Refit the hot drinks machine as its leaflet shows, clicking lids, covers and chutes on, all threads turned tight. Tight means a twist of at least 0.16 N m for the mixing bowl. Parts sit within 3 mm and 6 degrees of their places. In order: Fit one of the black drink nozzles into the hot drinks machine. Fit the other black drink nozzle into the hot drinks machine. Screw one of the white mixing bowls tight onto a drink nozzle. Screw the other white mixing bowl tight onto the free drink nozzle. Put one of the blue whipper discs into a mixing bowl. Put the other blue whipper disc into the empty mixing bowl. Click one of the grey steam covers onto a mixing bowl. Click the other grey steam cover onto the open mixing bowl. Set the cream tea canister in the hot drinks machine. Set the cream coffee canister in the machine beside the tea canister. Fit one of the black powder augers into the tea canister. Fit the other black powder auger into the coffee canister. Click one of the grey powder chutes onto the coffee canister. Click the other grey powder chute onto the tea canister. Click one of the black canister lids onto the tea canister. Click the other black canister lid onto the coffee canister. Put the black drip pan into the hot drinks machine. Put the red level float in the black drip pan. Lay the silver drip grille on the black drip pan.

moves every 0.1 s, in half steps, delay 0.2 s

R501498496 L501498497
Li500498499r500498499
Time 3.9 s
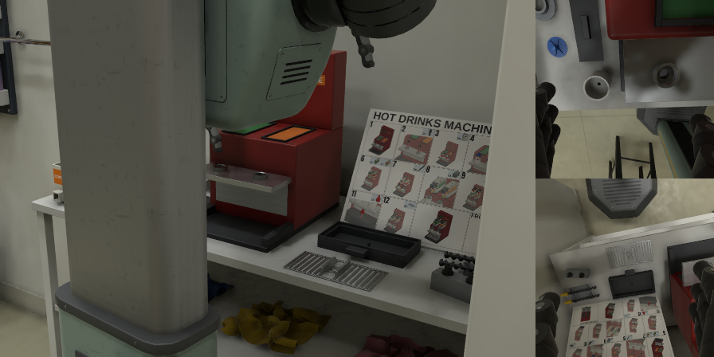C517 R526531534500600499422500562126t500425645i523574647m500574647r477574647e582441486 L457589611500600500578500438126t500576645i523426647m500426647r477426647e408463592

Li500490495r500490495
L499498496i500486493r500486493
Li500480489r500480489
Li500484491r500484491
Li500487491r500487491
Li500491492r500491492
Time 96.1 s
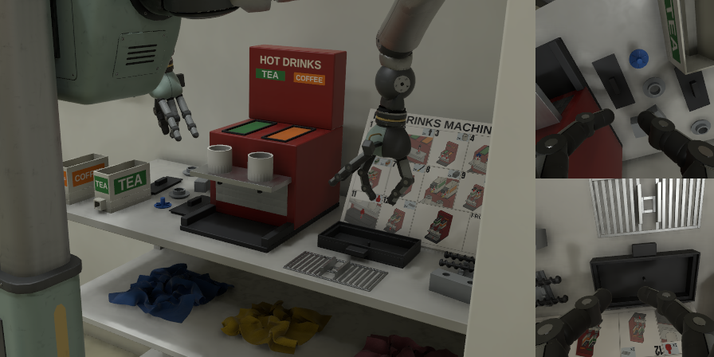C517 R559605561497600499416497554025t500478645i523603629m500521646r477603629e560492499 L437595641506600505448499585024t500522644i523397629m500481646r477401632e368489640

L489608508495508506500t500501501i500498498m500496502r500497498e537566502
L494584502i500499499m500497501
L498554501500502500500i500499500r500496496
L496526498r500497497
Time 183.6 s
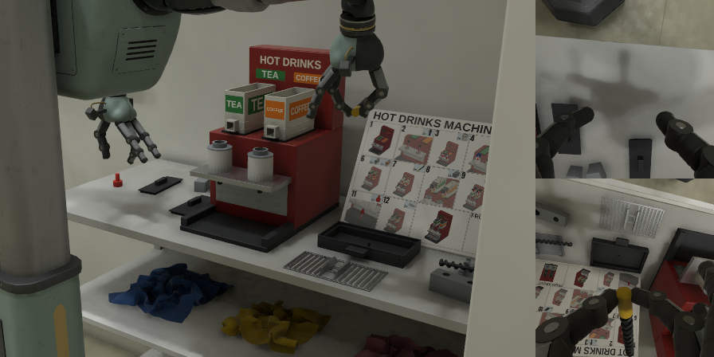C517 R539555540507596527404500527008t500486643i523577645m500512646r477577645e555491452 L410603629500600499415500553061t500541645i523398629m500462646r477397629e346495635

R457432543498506501500e505416564
R435426559498508501500e495384584
R417438570500508500500e476366598
R406460571500508500500e462374606
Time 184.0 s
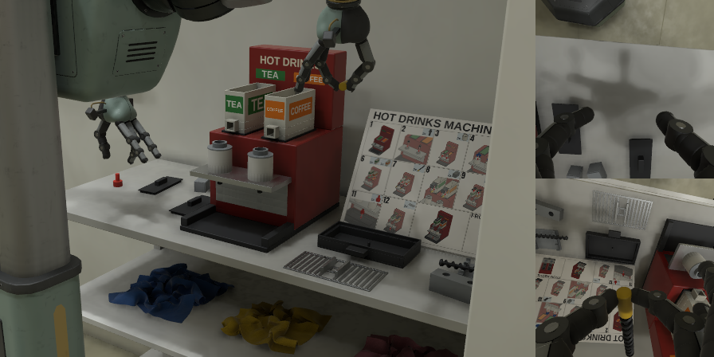C517 R532543548508596526405499531008t500486643i523577645m500512646r477577645e556478461 L410604629500600499415500553061t500541645i523398629m500462646r477397629e346496635

R400478570498508501500e458402620
R398494567498508501500e455432629
R394508562501508502500e452452632
R393524554501508502500e446468631
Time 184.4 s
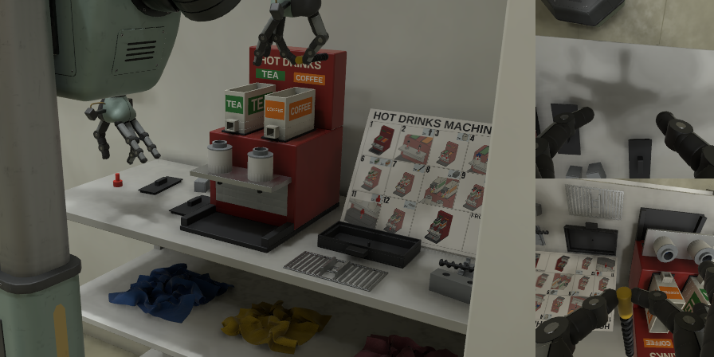C517 R512536564510597524407500538008t500486643i523577645m500512646r477577645e549451485 L409604629500600499415500553061t500541645i523398629m500462646r477397629e346495635

R391544538501508502500e442484632
R395558524501508502500e438502627
R400570510501508502500e436516624
R406578501501508502500e429528619
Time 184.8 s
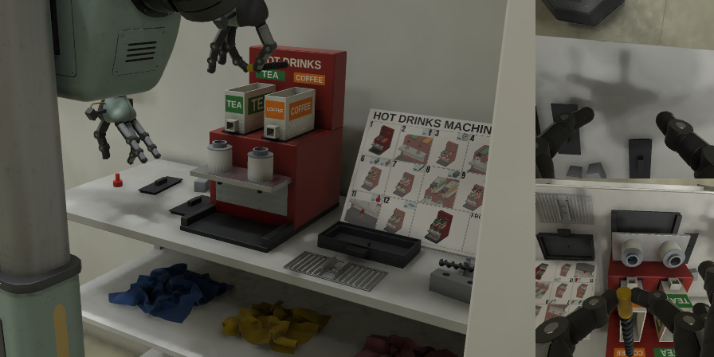C517 R488543575512597523410500544008t500486643i523577645m500512646r477577645e536442514 L410604630500600499415500553061t500541645i523398629m500462646r477397629e346496635

R407580500501508502500e418536614
R407578500500508500500e411544607
R406578501500508500500e413564603
R421570505501508502500
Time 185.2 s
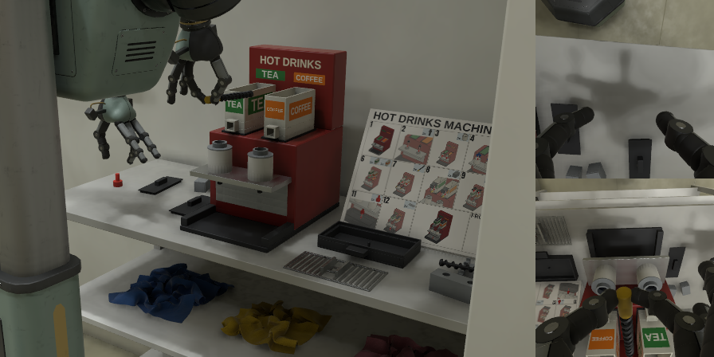C517 R464562576513597522413500550008t500486643i523577645m500512646r477577645e513450547 L410604629500600499415500553061t500541645i523398629m500462646r477397629e346496635

R459550516
R490528517
R503510508
hold
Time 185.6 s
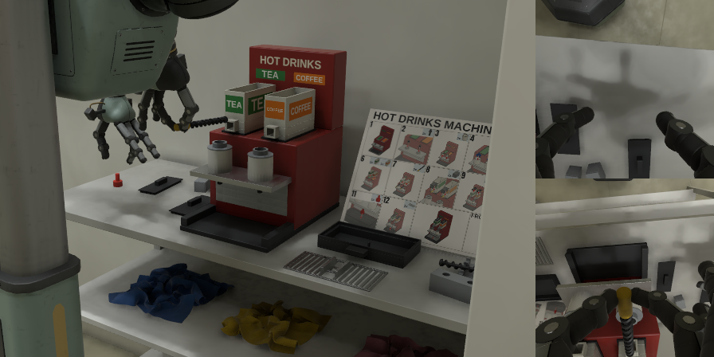C517 R453573579514597522415500553008t500486643i523577645m500512646r477577645e502459558 L409604630500600499415501553061t500541645i523398629m500462646r477397629e346495635

R500498497
hold
hold
hold
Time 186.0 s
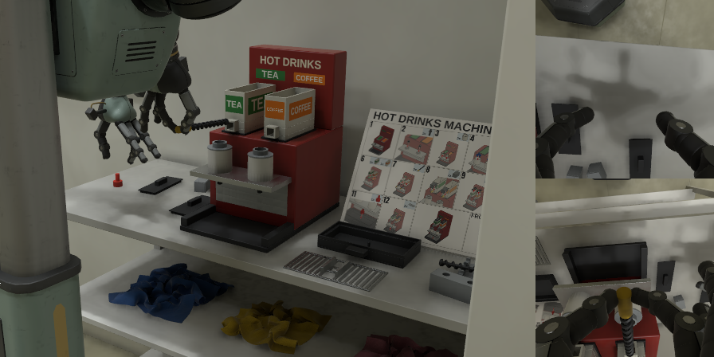C517 R453574580513597522415500553008t500486643i523577645m500512646r477577645e502461559 L410604629500600499415500553061t500541645i523398629m500462646r477397629e346495635

R504498495
hold
hold
hold
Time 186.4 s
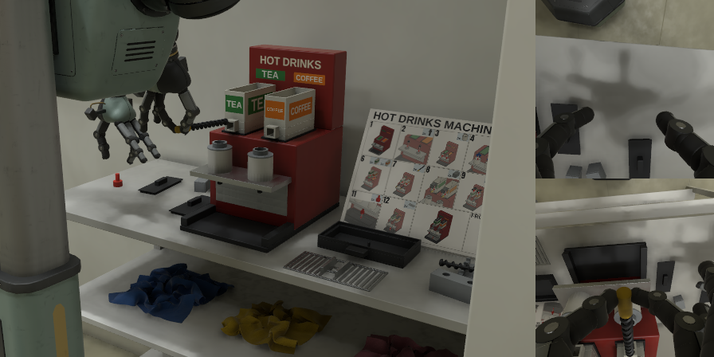C517 R453574580513597522415500553008t500486643i523577645m500512646r477577645e502461559 L409604630500600499415501553061t500541645i523398629m500462646r477397629e346495635

hold
R502512499503500498500
R503524500506498495500
R503526500509498496500
R503522500509498496500
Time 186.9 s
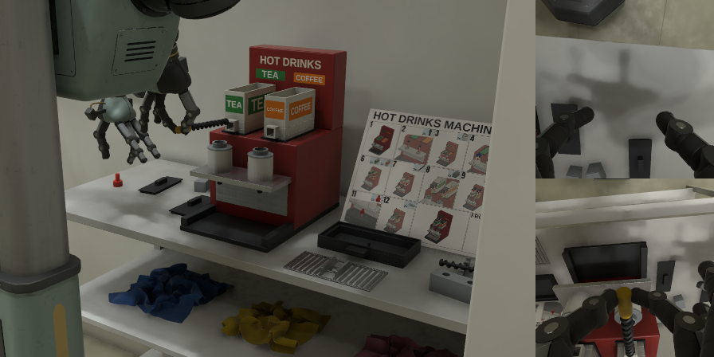C517 R454575580514596523415500553008t500486643i523577645m500512646r477577645e501461559 L410604629500600499415501553061t500541645i523398629m500462646r477397629e346495635

R502512499
R500502497503498498500
hold
hold
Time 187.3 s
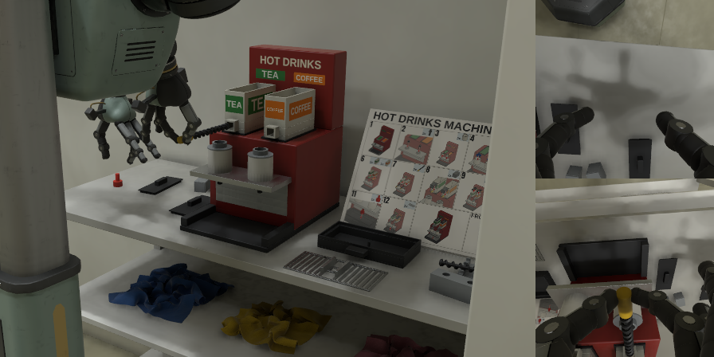C517 R454580581517595528414500552008t500486643i523577645m500512646r477577645e498464562 L409604630500600499415501553061t500541645i523398629m500462646r477397629e346495635

hold
hold
R502500499t500530483m500454464
R504502502
R505502504498502501500
